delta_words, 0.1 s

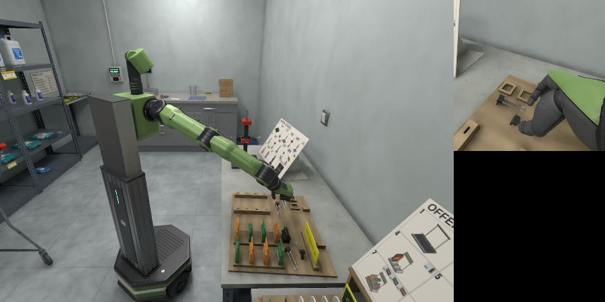R 255 638 881, -4 91 40, 100 3 4, 20, tips 15 22 125, 15 71 126, 6 43 75, -10 40 66. Base. Camera 1579, 0 42 91, 100 -1 0

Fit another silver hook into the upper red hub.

R down 18 away 8 tipright 1t500500500i500501500m500500500r500500500 B500500500
